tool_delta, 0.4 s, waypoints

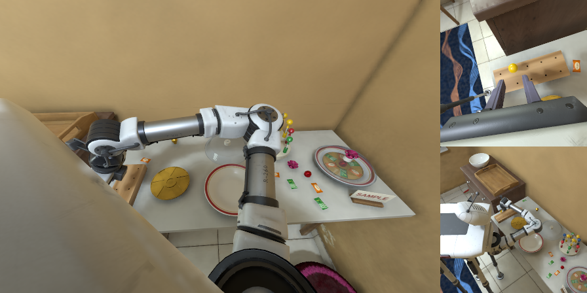R -355 402 248, -50 87 2, 3 -1 100, 36. Base. Head 34 44. Camera 1332, 0 69 72, 100 0 0

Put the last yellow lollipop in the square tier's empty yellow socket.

R507496576500500500500 B500500500
